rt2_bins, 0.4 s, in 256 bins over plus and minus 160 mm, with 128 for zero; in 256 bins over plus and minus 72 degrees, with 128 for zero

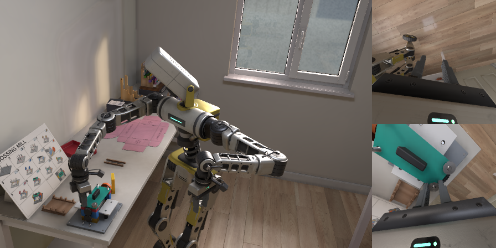R 582 -81 110, -1 0 -100, 19 98 0, 23. L 330 370 229, 0 -1 -100, 100 0 0, 40. Base. Camera 1121 989 1072, -66 -61 -44, -70 72 6

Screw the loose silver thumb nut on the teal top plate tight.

0 128 128 128 127 127 49 226 128 128 128 128 128 128 162 128 128 128
